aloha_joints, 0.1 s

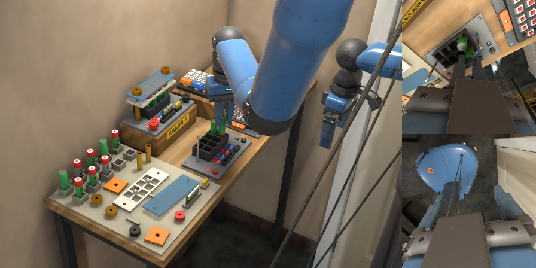R joints 1 -47 129 0 -82 -1, 151 -216 98, 0 0 -100, 0 -100 0, 94. L joints -43 16 77 0 -93 3, 409 -98 95, 0 0 -100, -65 -76 1, 17. Torso joints 833. Base. Camera -169 864 876, 45 -67 -60, -82 -58 3
[-0.759, 0.276, 1.349, 0.005, -1.624, 0.051, 0.18, 0.010, -0.818, 2.252, 0.000, -1.434, -0.009, 1.00, 0.833, 0.000, 0.000, 0.000]

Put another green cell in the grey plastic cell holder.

[-0.759, 0.279, 1.301, 0.005, -1.576, 0.051, 0.14, 0.009, -0.818, 2.252, 0.000, -1.434, -0.008, 1.00, 0.833, 0.000, 0.000, 0.000]
